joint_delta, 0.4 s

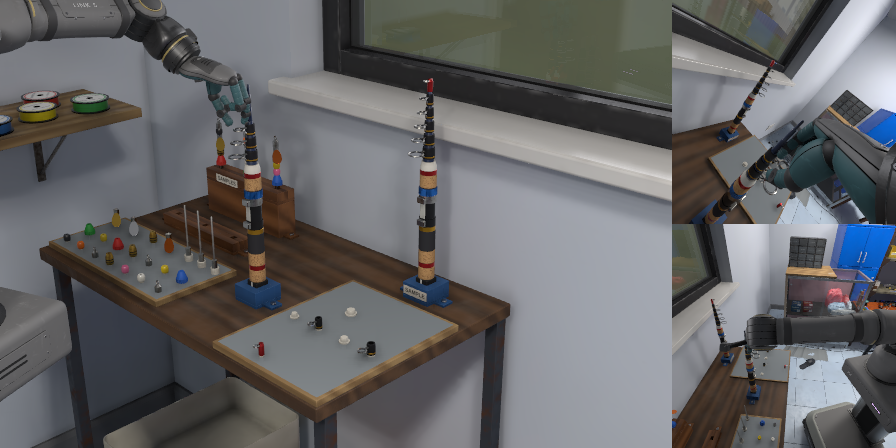R joints -35 51 -58 67 -7 68 94, 585 -114 322, 16 -21 -97, -10 -98 19, 9, tips 13 24 105, 13 55 105, 6 36 63. Torso joints 564. Base. Camera -677 -905 748, 83 41 -38, 43 -90 -2

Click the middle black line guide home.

R436419461627468447495501t500500500i500500500m500500500 B500500500
